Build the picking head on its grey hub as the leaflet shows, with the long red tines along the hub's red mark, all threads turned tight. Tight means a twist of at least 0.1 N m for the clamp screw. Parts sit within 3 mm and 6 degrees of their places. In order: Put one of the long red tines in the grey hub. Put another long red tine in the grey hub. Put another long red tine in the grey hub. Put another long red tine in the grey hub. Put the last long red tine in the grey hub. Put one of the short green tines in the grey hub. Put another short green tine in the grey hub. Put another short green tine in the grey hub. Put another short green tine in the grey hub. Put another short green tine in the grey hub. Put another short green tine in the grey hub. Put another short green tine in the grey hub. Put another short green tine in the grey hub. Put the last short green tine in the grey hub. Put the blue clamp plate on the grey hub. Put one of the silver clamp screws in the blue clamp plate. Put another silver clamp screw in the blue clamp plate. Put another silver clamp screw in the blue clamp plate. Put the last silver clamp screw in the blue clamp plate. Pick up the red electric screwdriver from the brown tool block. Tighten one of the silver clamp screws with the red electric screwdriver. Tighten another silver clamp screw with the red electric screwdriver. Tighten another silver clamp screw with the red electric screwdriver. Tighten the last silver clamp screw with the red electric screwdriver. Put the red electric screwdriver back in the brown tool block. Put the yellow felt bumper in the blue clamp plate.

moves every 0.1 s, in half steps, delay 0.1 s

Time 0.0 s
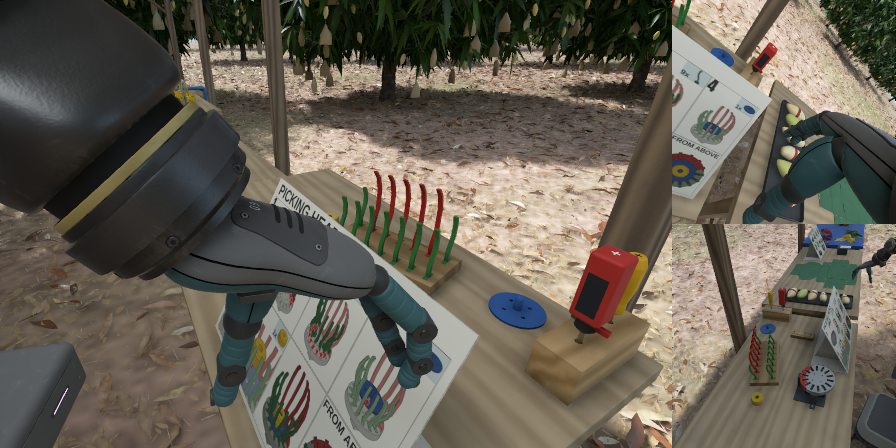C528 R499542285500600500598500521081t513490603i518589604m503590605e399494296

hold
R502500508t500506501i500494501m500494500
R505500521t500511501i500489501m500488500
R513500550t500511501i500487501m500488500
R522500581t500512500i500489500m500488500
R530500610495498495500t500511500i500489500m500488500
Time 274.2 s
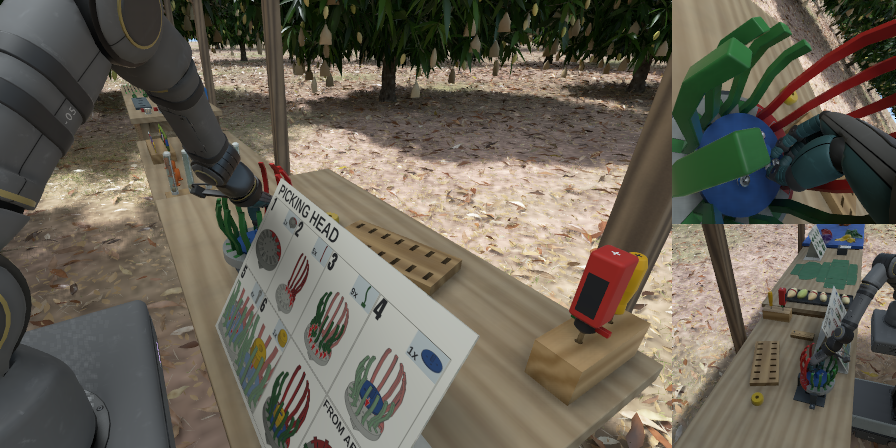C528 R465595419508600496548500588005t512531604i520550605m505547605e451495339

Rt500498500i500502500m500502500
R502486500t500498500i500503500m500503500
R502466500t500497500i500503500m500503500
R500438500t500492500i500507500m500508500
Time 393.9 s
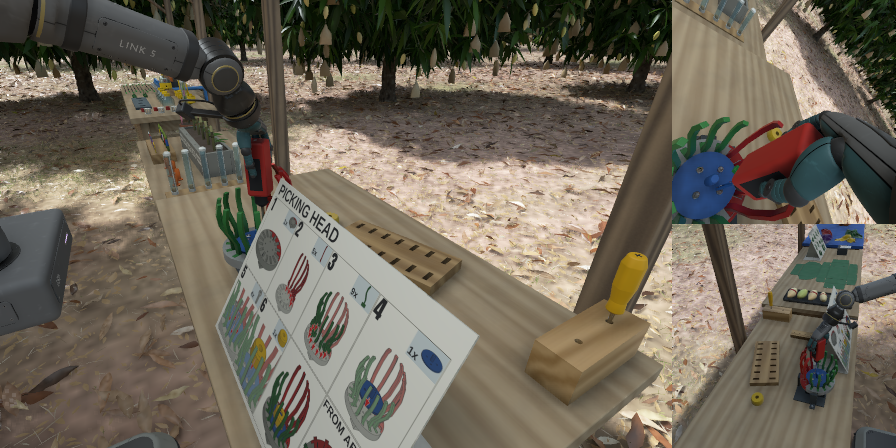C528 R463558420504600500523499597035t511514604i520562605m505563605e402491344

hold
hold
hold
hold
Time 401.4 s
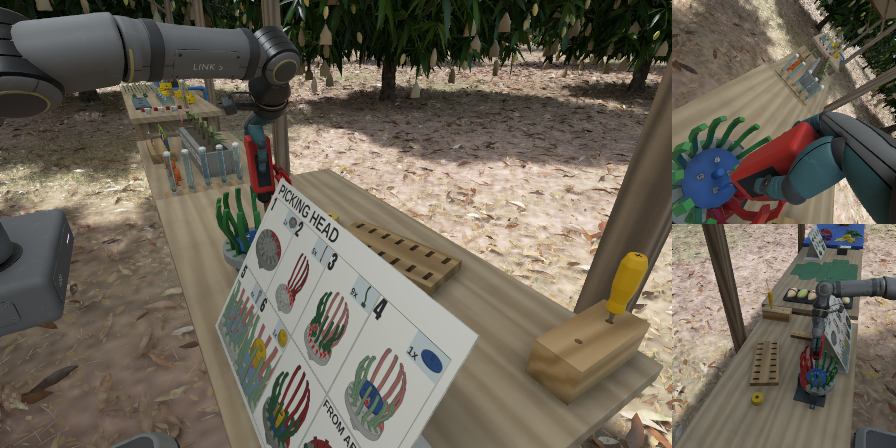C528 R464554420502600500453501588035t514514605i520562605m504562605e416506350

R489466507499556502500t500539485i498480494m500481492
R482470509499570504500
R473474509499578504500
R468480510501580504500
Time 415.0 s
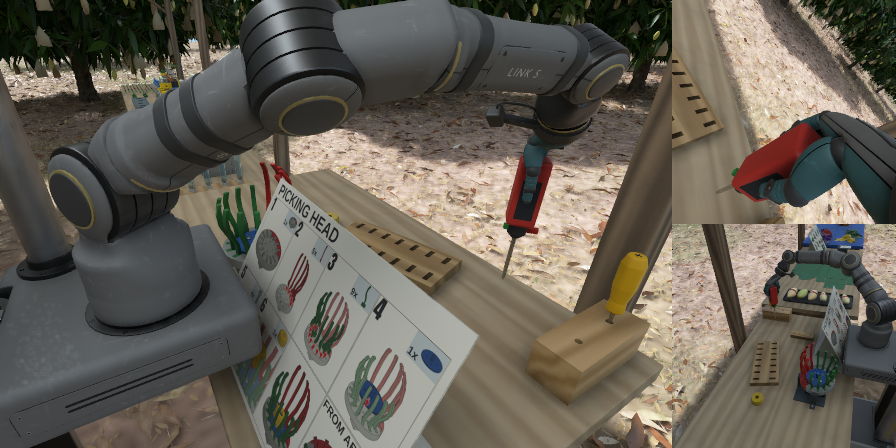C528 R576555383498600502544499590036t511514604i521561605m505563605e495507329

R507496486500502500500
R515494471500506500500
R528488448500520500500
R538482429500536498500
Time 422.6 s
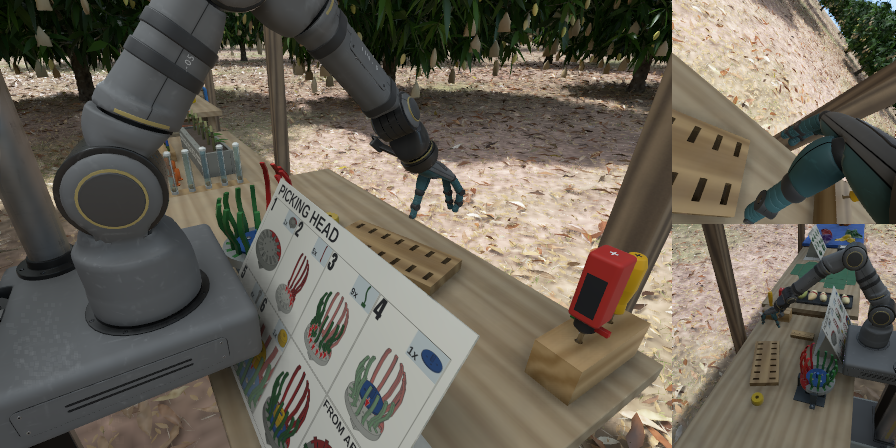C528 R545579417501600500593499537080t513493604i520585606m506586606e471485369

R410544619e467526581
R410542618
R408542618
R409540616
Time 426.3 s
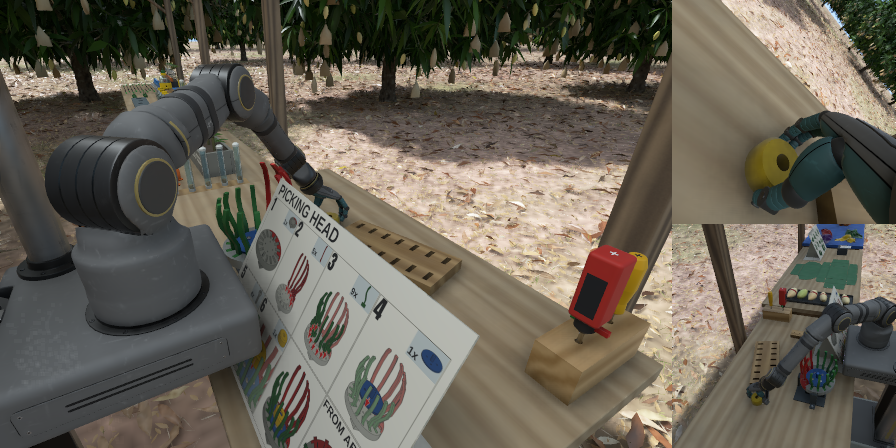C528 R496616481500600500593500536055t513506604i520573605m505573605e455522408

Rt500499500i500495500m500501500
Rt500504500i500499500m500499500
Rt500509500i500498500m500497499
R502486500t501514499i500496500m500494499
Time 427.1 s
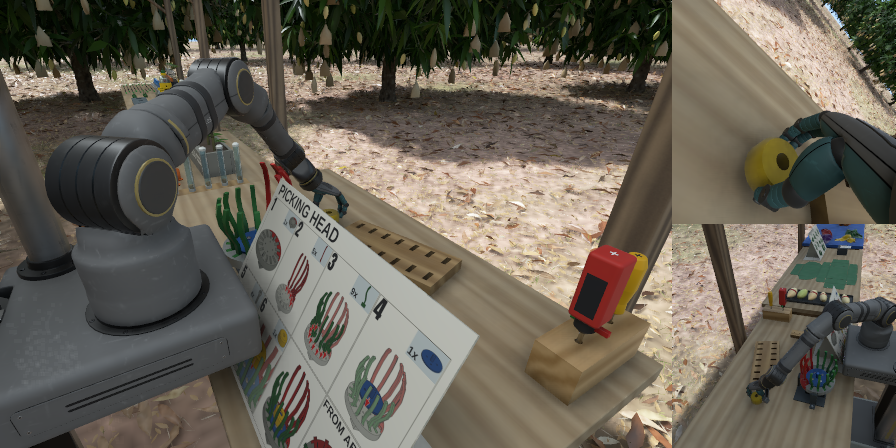C528 R495611481500600500593500536051t513508604i520572605m505572605e455516406

R458388471500506500500
R442374465498514500500
R434370461498524500500
R430372458498532500500
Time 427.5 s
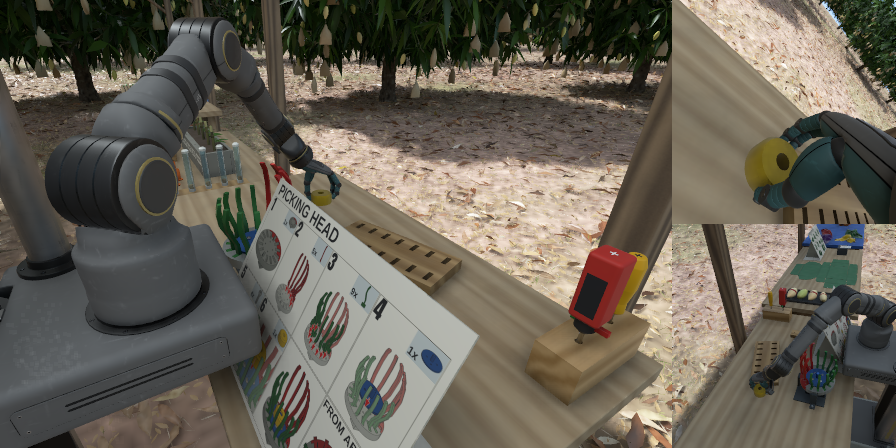C528 R488592476500600500595500531051t513508604i520572605m505572605e450500399

R425374457498536500500
R420376454498540500500
R416380453498540500500
R411386450498542500500
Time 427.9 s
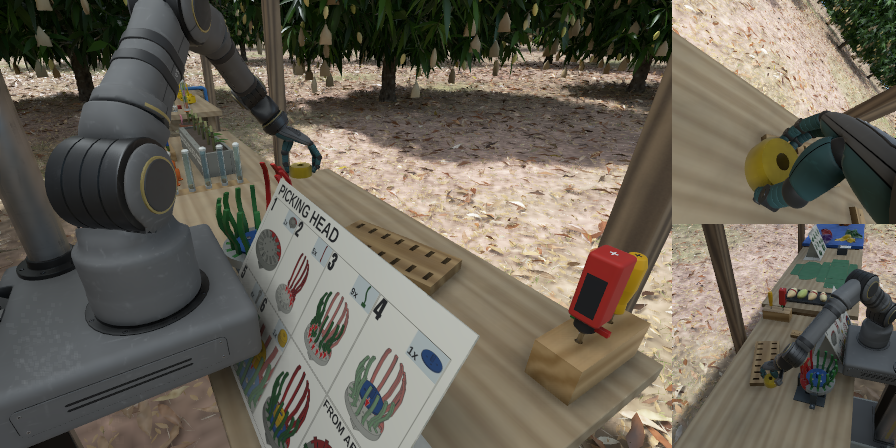C528 R475570469500600500599500511051t513508604i520572605m505572605e443489391

R404392446498540500500
R398404439498542500500
R393420434498540500500
R401446426500538500500
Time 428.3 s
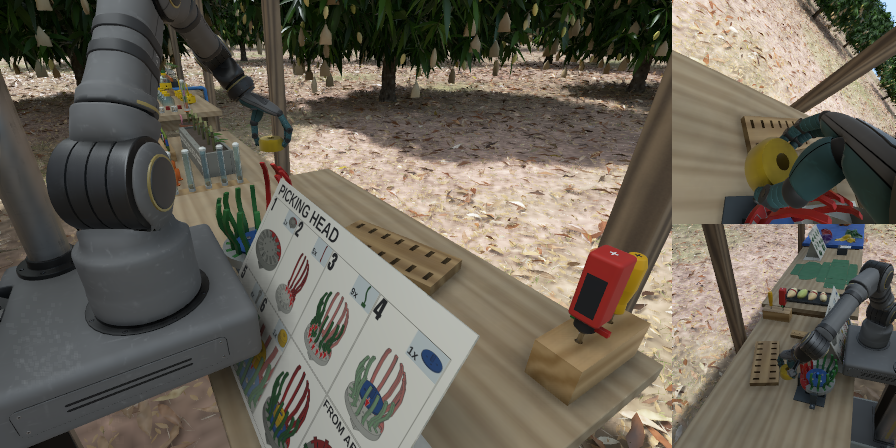C528 R458552460500600500599500487051t513508604i520572605m505572605e437484384

R414474421498534500500
R445510413498530500500
R477542407498526500500
R513570404498522500500
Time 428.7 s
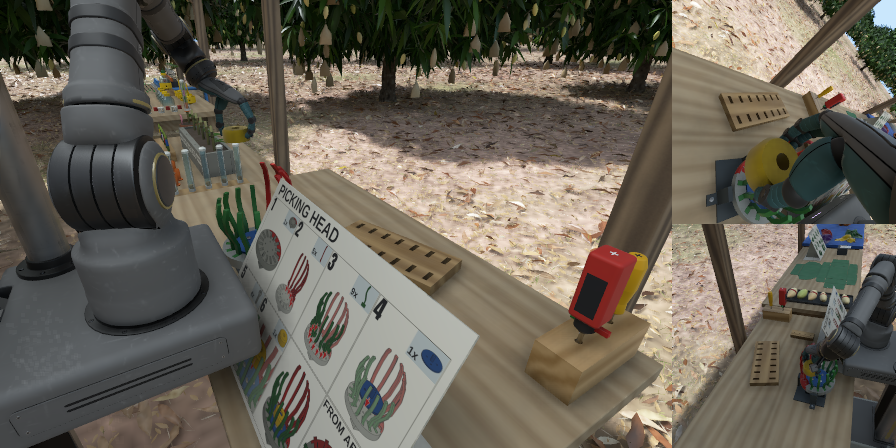C528 R444549446500600500595500468051t513508604i520572605m505572605e435480377

R539588401499516502500
R560598409
R567600415500504500500
R561592431500502500500
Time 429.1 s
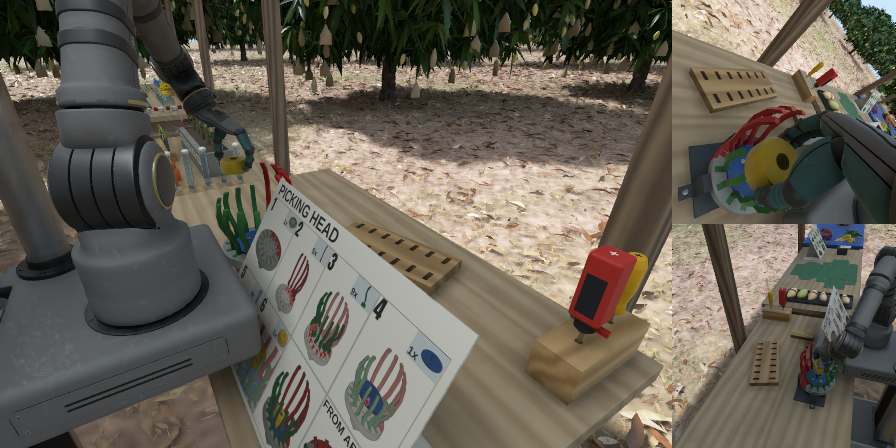C528 R451564430500600500592500460051t513508604i520572605m505572605e437477371

R550582446
R533572467
R518566483
R509556494
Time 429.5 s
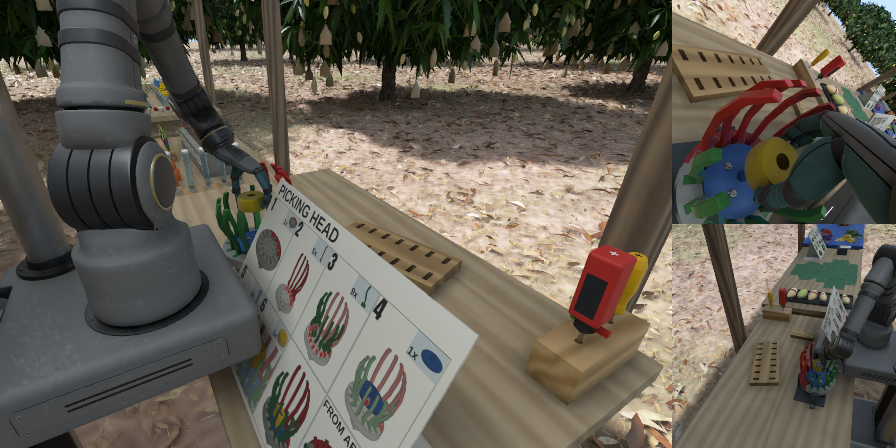C528 R459578421500600500591500459051t513508604i520572605m505572605e438478373

R504546499
R502528500
hold
hold
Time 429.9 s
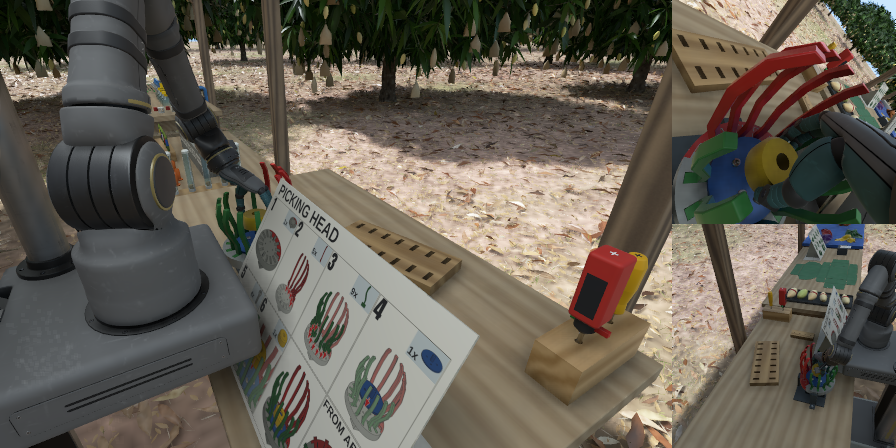C528 R459586421500600500591500459051t513508604i520572605m505572605e438480378

hold
R503504497
R505510497
R507512496
R506512499
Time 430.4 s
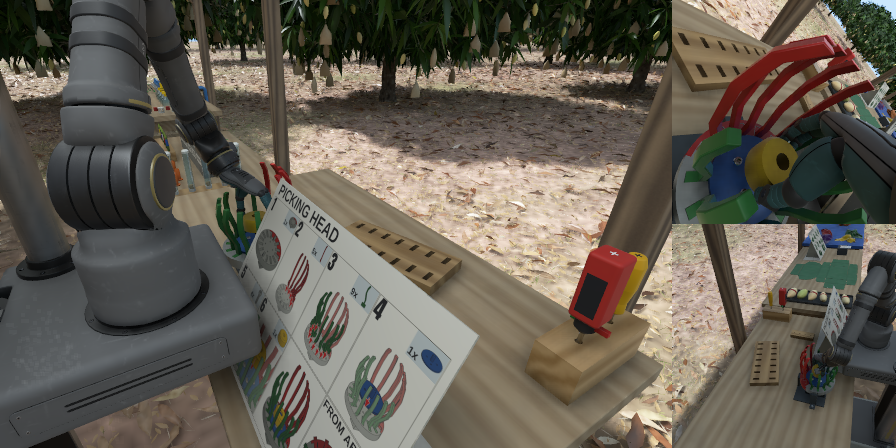C528 R459587421500600500591500459051t513508604i520572605m505572605e438481378

R504514499
R502520500
R501524498
R501524498
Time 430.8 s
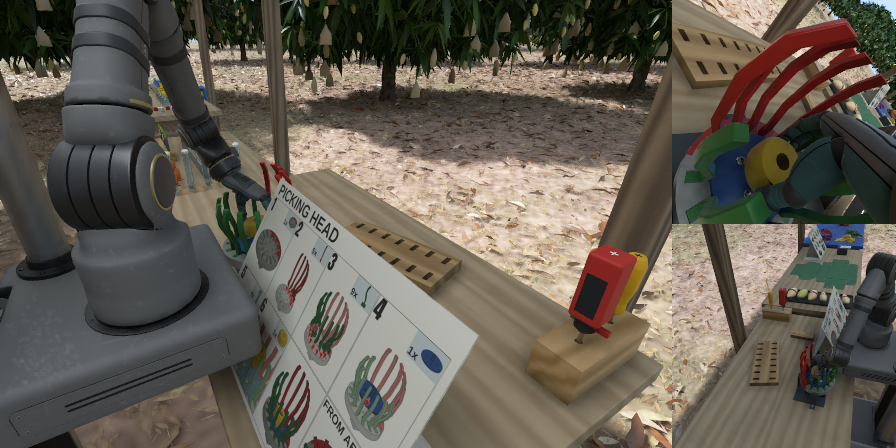C528 R460590421500600500591500459051t513508604i520572605m505572605e437482381

R501520498
R502516500
R502510500
hold
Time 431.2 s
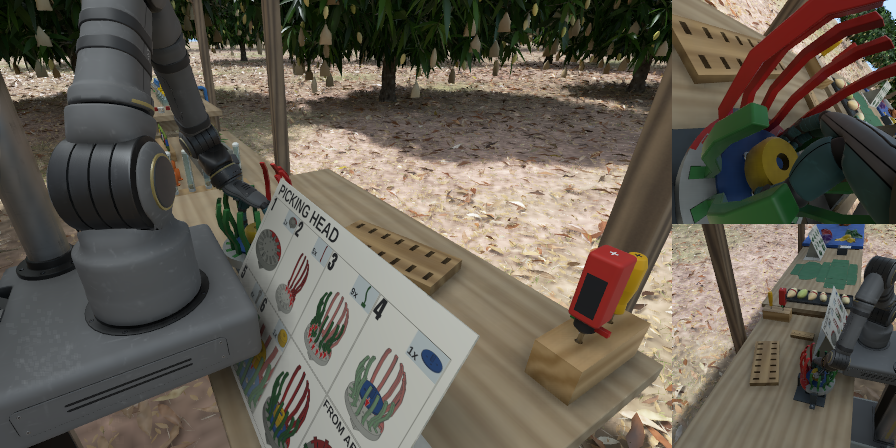C528 R459594421500600500591500459051t513508604i520572605m505572605e437483383

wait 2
Rt500506500i500497500m500497500
R502498500t499500500i500499500m500499500
Rt500499500i500501500m500501500
R502494500t500499500i500502500m500502500
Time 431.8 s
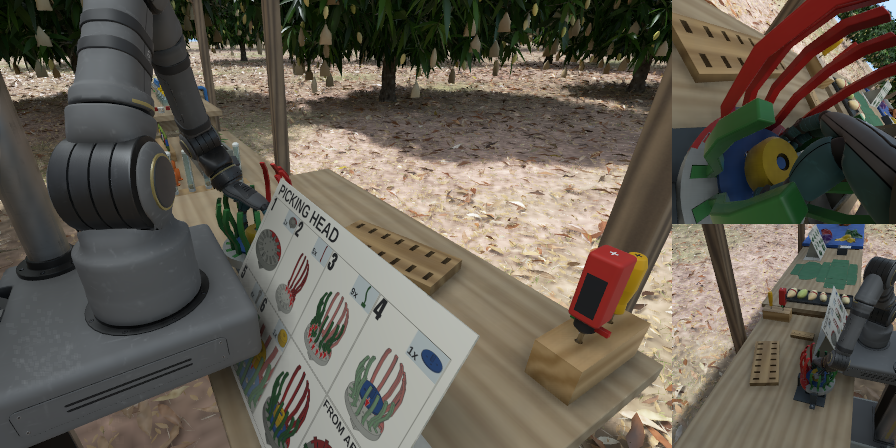C528 R459594421500600500591500459053t513506604i520572605m505572605e437483383

R502482500t500498500i500503500m500503500
R501466498t500498500i500503500m500503500
R501442498t500495500i500504500m500505500
R502420500m500503500
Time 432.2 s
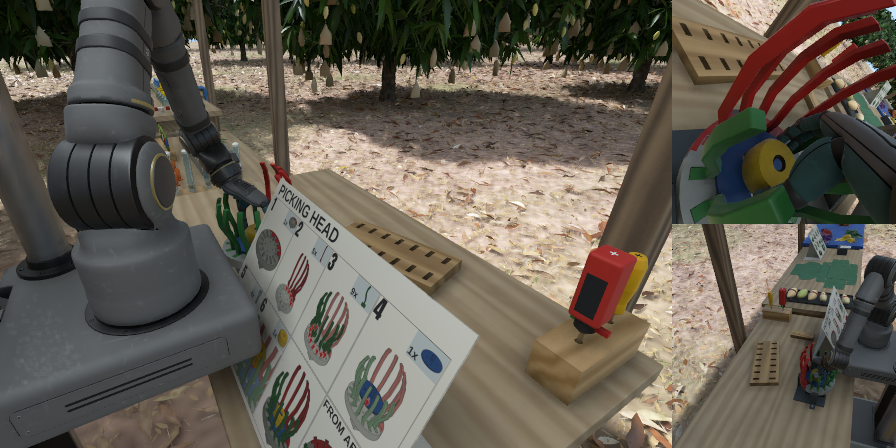C528 R459590421500600500591500459058t513504604i520575605m505575605e438481379

R498404507
R490396517i500501500
R476390537
R460384555
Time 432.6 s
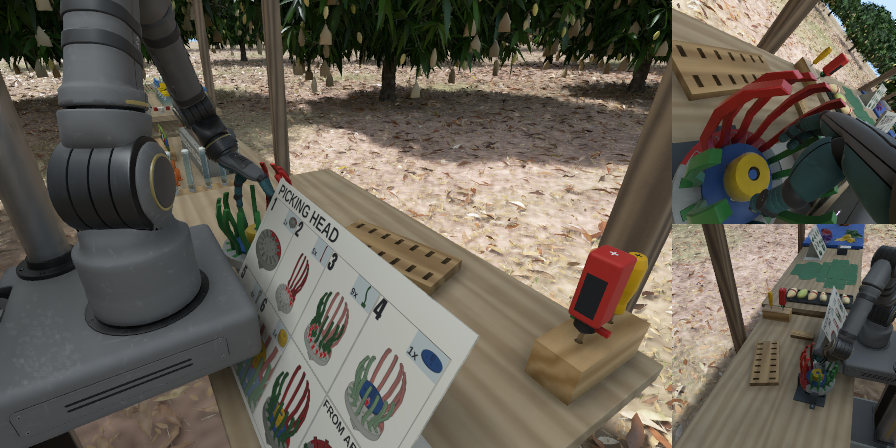C528 R458574422500600500591500459064t513501604i520578605m505578605e438477370

R448380563
R440380558
R442378541
R452382524
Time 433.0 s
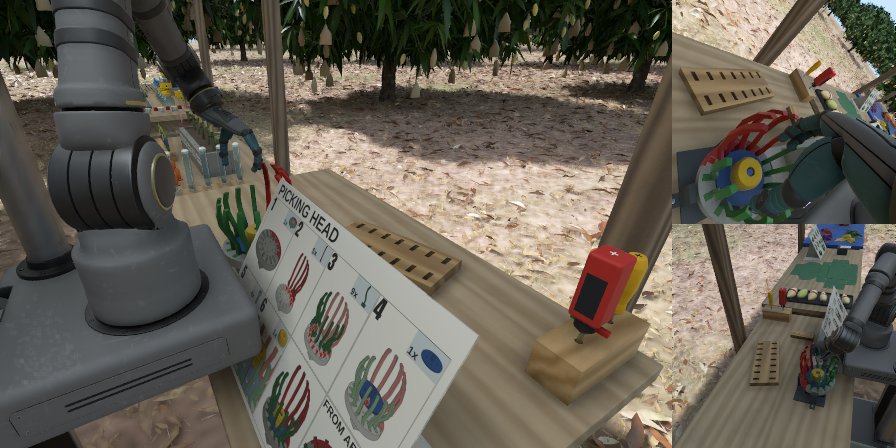C528 R449554432500600500591500459065t513500604i520578605m505578605e437476369

R464404513
R478434510
R489466507
hold
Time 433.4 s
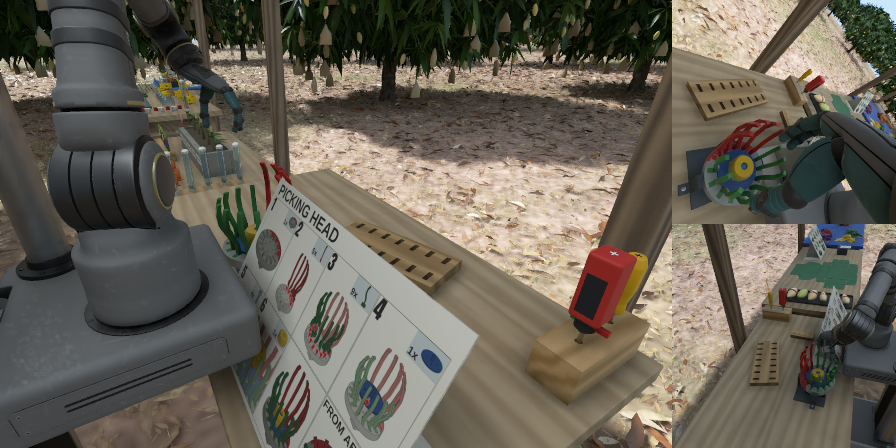C528 R443538435500600500591500459065t513500604i520578605m505578605e436476369

hold
hold
hold
hold
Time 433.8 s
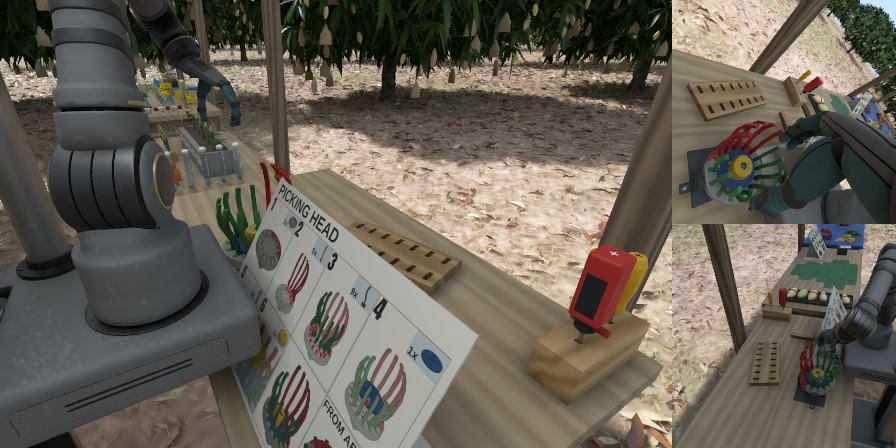C528 R443537436500600500591500459065t513500604i520578605m505578605e436476369

R504500499
hold
hold
hold
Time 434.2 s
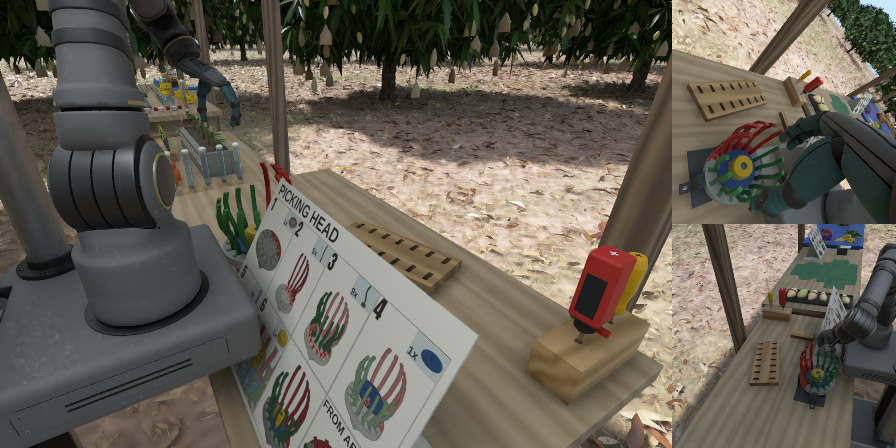C528 R443537436500600500591500459065t513500604i520578605m505578605e436476369

hold
hold
hold
hold
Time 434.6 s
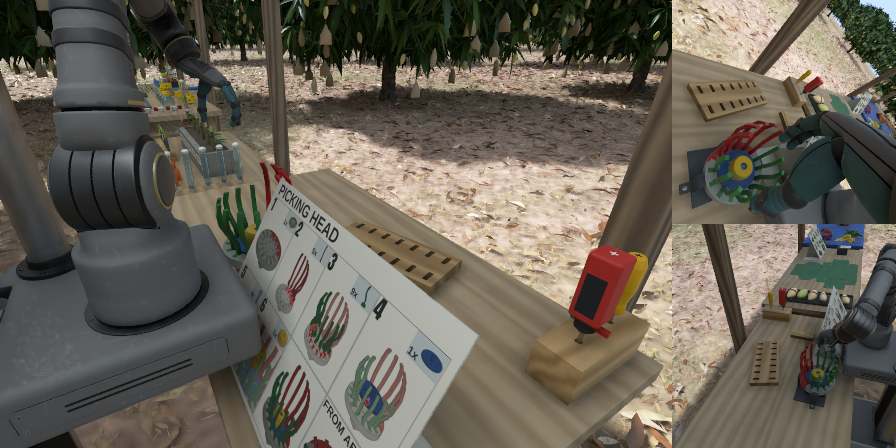C528 R443537436500600500591500459065t513500604i520578605m505578605e436476369

done
